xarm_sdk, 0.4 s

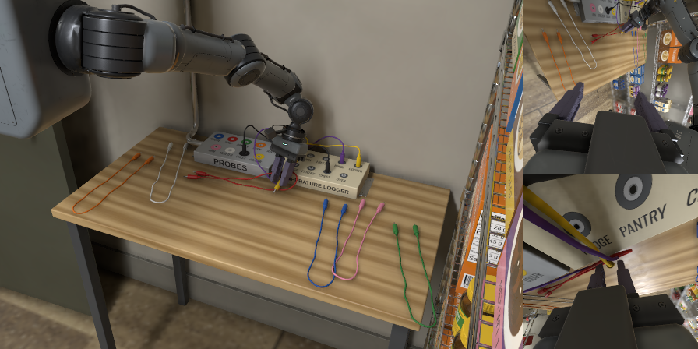R 496 -380 37, -39 15 -91, -35 -94 0, 25. L 350 145 372, 3 -73 -68, -32 -65 69, 94. Base. Camera -647 -811 844, 77 33 -54, 39 -92 0
right.set_servo_cartesian([495.8, -379.5, 37.0, -179.8, 24.5, -20.1])
right.set_gripper_position(222)
left.set_servo_cartesian([350.3, 144.6, 372.3, 134.9, -14.6, -12.0])
left.set_gripper_position(850)
base.move(0.0, 0.0, 0.0)

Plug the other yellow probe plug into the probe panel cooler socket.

right.set_servo_cartesian([495.8, -379.3, 36.9, -179.8, 24.4, -20.1])
right.set_gripper_position(0)
left.set_servo_cartesian([350.4, 144.6, 372.6, 134.9, -14.6, -12.0])
base.move(0.0, -0.1, 0.0)
